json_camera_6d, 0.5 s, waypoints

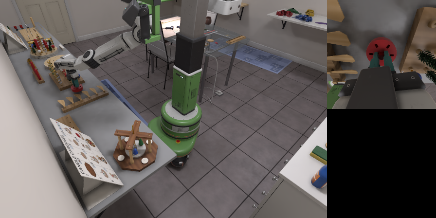R -712 -195 1587, -2 75 66, -81 -40 44, 17. Base. Camera 1718, 1 -75 -66
{"arm": {"position": [-0.712, -0.195, 1.587], "rotation": [-0.593, 0.524, -0.611, -0.805, -0.402, 0.437], "gripper": 0.017}, "base": [0.000, 0.000, 0.000]}

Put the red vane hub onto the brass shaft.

{"arm": {"position": [-0.614, -0.192, 1.449], "rotation": [-0.600, 0.527, -0.601, -0.800, -0.401, 0.447], "gripper": 0.000}, "base": [0.000, 0.000, 0.000]}
